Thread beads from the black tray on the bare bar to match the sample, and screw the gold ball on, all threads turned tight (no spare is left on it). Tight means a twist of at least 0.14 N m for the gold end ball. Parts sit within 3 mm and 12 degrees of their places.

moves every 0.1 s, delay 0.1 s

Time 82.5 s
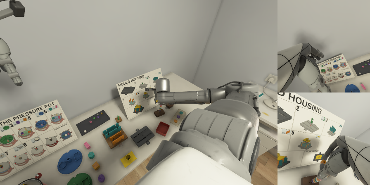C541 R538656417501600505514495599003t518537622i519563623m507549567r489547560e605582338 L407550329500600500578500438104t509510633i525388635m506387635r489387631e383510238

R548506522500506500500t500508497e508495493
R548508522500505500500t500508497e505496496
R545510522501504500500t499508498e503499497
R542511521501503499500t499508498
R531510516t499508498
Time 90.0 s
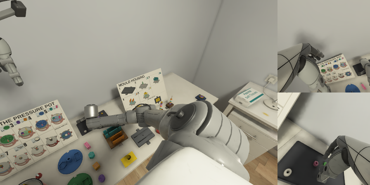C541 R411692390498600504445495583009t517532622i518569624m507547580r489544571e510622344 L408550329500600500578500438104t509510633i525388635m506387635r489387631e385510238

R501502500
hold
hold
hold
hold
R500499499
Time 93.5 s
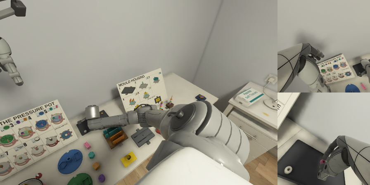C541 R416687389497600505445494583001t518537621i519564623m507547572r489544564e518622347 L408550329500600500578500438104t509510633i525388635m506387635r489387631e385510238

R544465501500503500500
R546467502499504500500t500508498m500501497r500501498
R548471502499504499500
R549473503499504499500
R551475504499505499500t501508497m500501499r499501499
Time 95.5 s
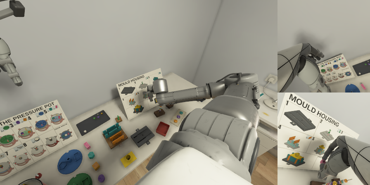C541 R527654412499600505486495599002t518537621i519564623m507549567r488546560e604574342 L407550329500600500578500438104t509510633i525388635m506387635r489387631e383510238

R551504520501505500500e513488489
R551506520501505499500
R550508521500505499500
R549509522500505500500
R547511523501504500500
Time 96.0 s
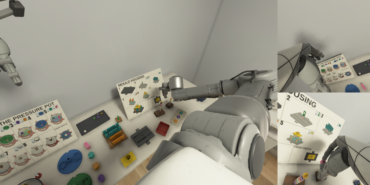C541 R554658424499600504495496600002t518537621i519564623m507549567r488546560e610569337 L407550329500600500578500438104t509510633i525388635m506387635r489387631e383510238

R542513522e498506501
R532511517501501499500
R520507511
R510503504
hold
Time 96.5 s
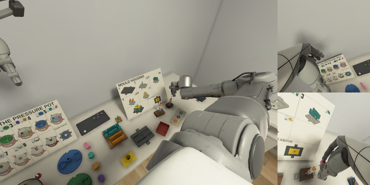C541 R568664433500600505497495600002t518537621i519564623m507549567r488546560e609571337 L407550329500600500578500438104t509510633i525388635m506387635r489387631e383510237

hold
hold
hold
hold
R500504499
R499508499
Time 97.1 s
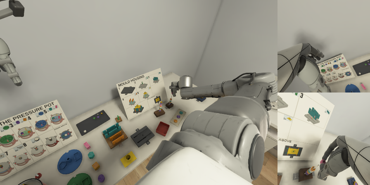C541 R569664433500600505497495600002t518537621i519564623m507549567r488546560e609572337 L407550329500600500578500438104t509510633i525388635m506387635r489387631e383510238

R499509498
R500508498
R500506498
R500505498
hold
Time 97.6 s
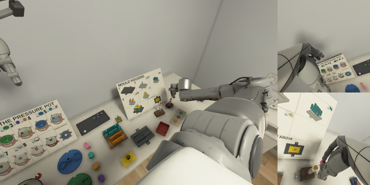C541 R568669433500600505497495600002t518537621i519564623m507549567r488546560e608577337 L407550329500600500578500438104t509510633i525388635m506387635r489387631e383510238

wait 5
R501498498
hold
hold
hold
R500506498
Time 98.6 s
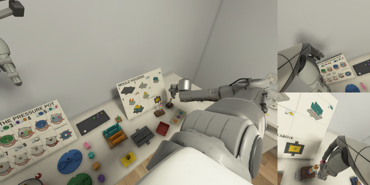C541 R568669433500600505497495600002t518537621i519564623m507549567r488546560e608577336 L407550329500600500578500438104t509510633i525388635m506387635r489387631e383510238

R500513498
R500515499
R500513499t501506498i501494498
R499507498t500502499i500498499
R500502498t500499500i500501500
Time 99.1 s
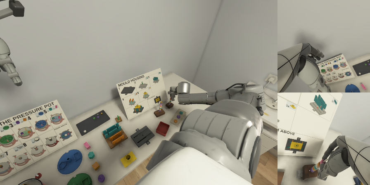C541 R568676433500600505497495600003t518537621i519564623m507549567r488546560e606584336 L407550329500600500578500438104t509510633i525388635m506387635r489387631e383510238

hold
Rt500499500i500501500
Rt500499500
Rt500497500i500502500
hold
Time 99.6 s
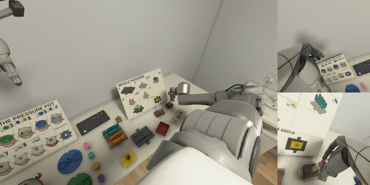C541 R568676433500600505497495600006t517535622i519566624m507549567r488546560e606584336 L407550329500600500578500438104t509510633i525388635m506387635r489387631e383510238

Rt500499500i500502500m500499502r500499502
Rt500499500i499502500m500499506r500499505
R500497498m500499506r501497507
R500489498m500500507r501498507
R500479497m499500506r501499506
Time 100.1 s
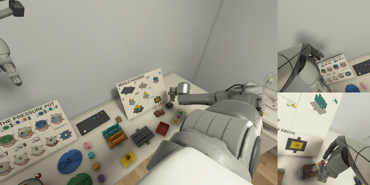C541 R568675433500600505497495600009t517533622i518569624m507547574r489543567e606583336 L407550329500600500578500438104t509510633i525388635m506387635r489387631e383510238

R496469491m499500506
R489464483t500500501r500500502e510467500
R479471471500499500500m500500502
R469481462500498500500
R463489459499496500500
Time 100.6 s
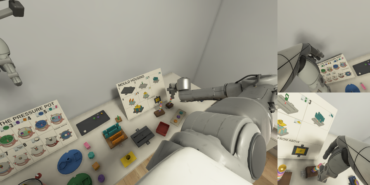C541 R559660422500600506495494600009t517533623i518569624m507547580r489543571e613571333 L407550329500600500578500438104t509510633i525388635m506387635r489387631e383510238

R461493460499494500500e502500497
R458495462499493500500e498502502
R456497464499492501500e496505504
R454500466499491501500e492511507
R452501469499490500500e489515510
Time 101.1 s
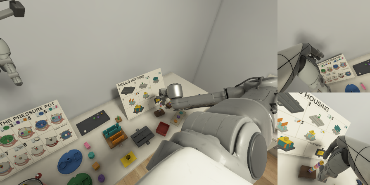C541 R534659401499600506481494598009t517533623i518569624m507547580r489543571e612574332 L407550329500600500578500438104t509510633i525388635m506387635r489387631e383510238

R451501472500489500500e485517513
R450502475500489501500e482519515
R449504479499489501500
R448506481499488500500
R447507485499488500500
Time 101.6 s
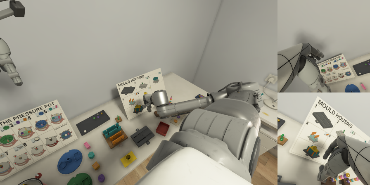C541 R509661390499600505463495593009t517533623i518569624m507547580r489543571e602586340 L407550329500600500578500438104t509510633i525388635m506387635r489387631e384510238

R447508488500488501500
R447509491500488501500
R447510494500488501500
R446511498500488501500e459522517
R447512501499488501500
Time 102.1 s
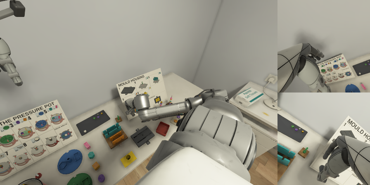C541 R480667387498600505443495582009t517533623i518569624m507547580r489543571e582601348 L408550329500600500578500438104t509510633i525388635m506387635r489387631e384510238

R447513505500488501500
R448514508500489501500
R449515510500490501500
R450515512500490501500
R451516515500490501500
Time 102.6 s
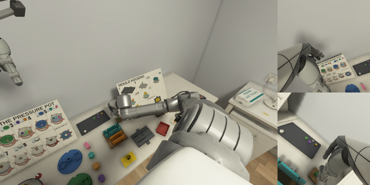C541 R452675392497600503427495568009t517533623i518569624m507547580r489543571e558609355 L408550329500600500578500438104t509510633i525388635m506387635r489387631e384510238

R452517518500491501500
R454518521501493501500e446503507
R456519523501494501500e443501504
R459520524500495501500
R463520524500497501500
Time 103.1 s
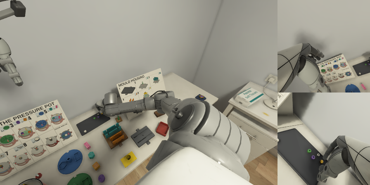C541 R427687403496600502418496557009t517533623i518569624m507547580r489543571e529611357 L408550329500600500578500438104t509510633i525388635m506387635r489387631e384510238

R474516519501499501500
R485512511
R495507505
hold
R502499499501500500500
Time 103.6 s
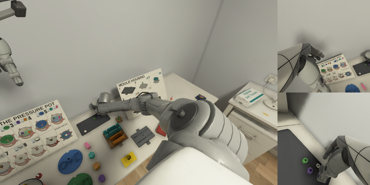C541 R419692409496600502418495556009t517533623i518569624m507547580r489543571e515611355 L408550329500600500578500438104t509510633i525388635m506387635r489387631e385510238

hold
R501500499
R500504497
R500508495
R500510495
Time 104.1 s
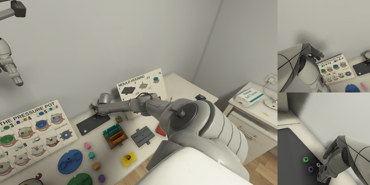C541 R419695409496600503417495556009t517533623i518569624m507547580r489543571e514612354 L408550329500600500578500438104t509510633i525388635m506387635r489387631e384510238

R501510496
R504506496
R508501493
R510499492
R510499492
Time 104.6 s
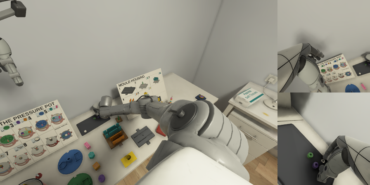C541 R421698407496600503417495556009t517533623i518569624m507547580r489543571e517615353 L408550329500600500578500438104t509510633i525388635m506387635r489387631e385510238

R510500492
R507500493
R501499499
R495496504
R495496503
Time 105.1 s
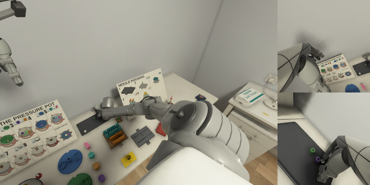C541 R423698406496600503417495556009t517533623i518569624m507547580r489543571e519615353 L408550329500600500578500438104t509510633i525388635m506387635r489387631e384510238

hold
hold
hold
R501501497
R501505496
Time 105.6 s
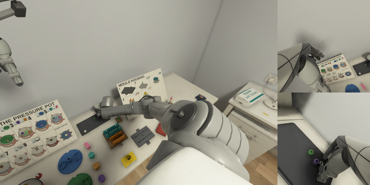C541 R422698406496600503417495556009t517533623i518569624m507547580r489543571e518615353 L408550329500600500578500438104t509510633i525388635m506387635r489387631e384510238

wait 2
R501500498t500499500
Rt500503500i500497500
Rt501505500i500495500
hold
Rt501504500i501495500
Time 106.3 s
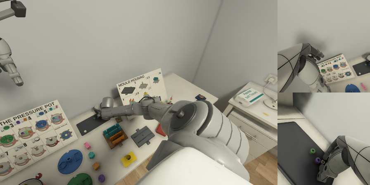C541 R422699406496600503417495556005t517536622i518567624m507547580r489543571e518616352 L408550329500600500578500438104t509510633i525388635m506387635r489387631e384510238

Rt501505500i501495500
Ri501495500
Rt501504500i501495500
Rt500501499i500497498
Rt500504498i500494497m500500498r500500498
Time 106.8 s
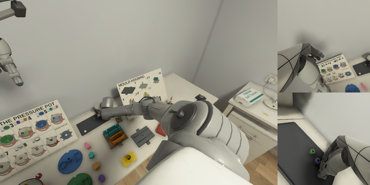C541 R422699406495600503417494556000t518540623i519564625m507547580r489543571e518616352 L408550329500600500578500438104t509510633i525388635m506387635r489387631e384510238

Rt500504498m500500497r500500497
R501497498t500505499i501495498m500500496r500500497
R501491498t500505499m500500497r500501497
R504483496t500505499m500500497
R508473493t501506498i501495498m500500497r500501498
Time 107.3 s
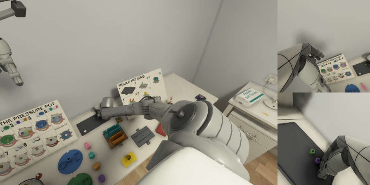C541 R423697405496600503417495556000t518540622i519562623m507547576r489544567e521615353 L408550329500600500578500438104t509510633i525388635m506387635r489387631e385510238

R517467487500501500500t501507498i501494498m500500497r500501498e531489513
R527465480500502500500t501508497i501493497m500500497r500501497
R537468476499504500500
R543472475499506500500t501509496i501490496m500501498r500501497
R546477476499507500500t501510496i502490495m500501498
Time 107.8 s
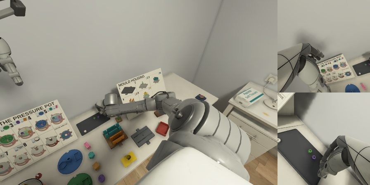C541 R436680397495600504420494560000t518541622i519562624m507547571r489545563e545610357 L408550329500600500578500438104t509510633i525388635m506387635r489387631e384510238

R547480478499508500500
R549483481499509499500t501510496m500500498r499500499
R551484483500511499500e544488492
R552485486500512499500
R553487488499512499500
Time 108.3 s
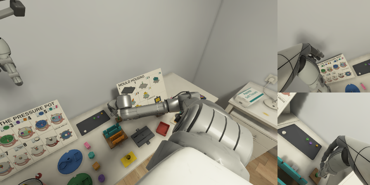C541 R462671387496600505432494573000t518541622i520562624m507548568r489546561e571606352 L408550329500600500578500438104t509510633i525388635m506387635r489387631e384510238

R554488491499512500500
R555489494500512500500
R555489498500513499500
R555490502500514499500e534475487
R555491505500514499500
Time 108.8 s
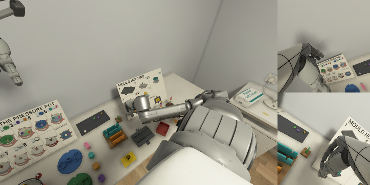C541 R491664385497600505451494587000t518541622i520562624m507548568r488546561e593595343 L408550329500600500578500438104t509510633i525388635m506387635r489387631e384510238

R555492509500514499500
R554492512500513499500
R553492515500513499500
R552493519500513499500e520475489
R551494522500513499500e515478491
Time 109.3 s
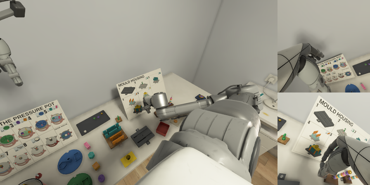C541 R520661391498600505473495596000t518541622i520562624m507548568r488546561e608581335 L407550329500600500578500438104t509510633i525388635m506387635r489387631e383511238

R549494525501513499500e513480492
R548495528501512500500e510483493
R546496531501511500500e506487496
R544497533501511499500e503491499
R542498535501510499500e499495503
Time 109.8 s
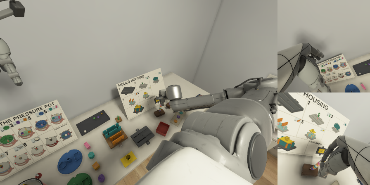C541 R546659407499600505495495600000t518541622i520562624m507548568r488546561e613571332 L407550329500600500578500438104t509510633i525388635m506387635r489387631e383511238

R540499537501509499500e496495507
R538501538500507499500
R534504539500505500500
R526507532501503500500
R517510521
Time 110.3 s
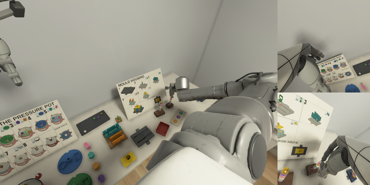C541 R566660428500600504508496600000t518541622i520562624m507548568r488546561e610571336 L407550329500600500578500438104t509510633i525388635m506387635r489387631e383510238

R509508510
R503503503
R500500499
hold
hold
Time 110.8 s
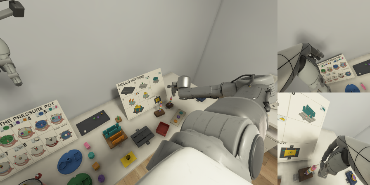C541 R569664432500600505509495600000t518541622i520562624m507548568r488546561e609574337 L407550329500600500578500438104t509510633i525388635m506387635r489387631e383510238

R500503499
R500506498
R499507498
R499507498
R500506498
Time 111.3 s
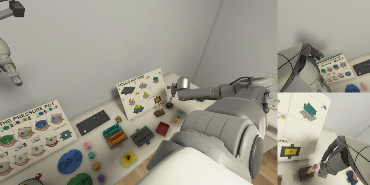C541 R568667432500600505509495600000t518541622i520562624m507548568r488546561e608577336 L407550329500600500578500438104t509510633i525388635m506387635r489387631e383510238

R501504498
hold
hold
hold
R500504499
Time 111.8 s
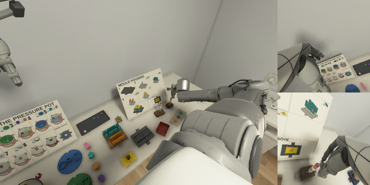C541 R569669432500600505509495600000t518541622i520562624m507548568r488546561e608579336 L407550329500600500578500438104t509510633i525388635m506387635r489387631e383510238

R500508498
R500510498
R500508499t501508497i500493497r500501499
R500504499t500503499i500497499r500500499
R500501498t500499500i500501500r500499500
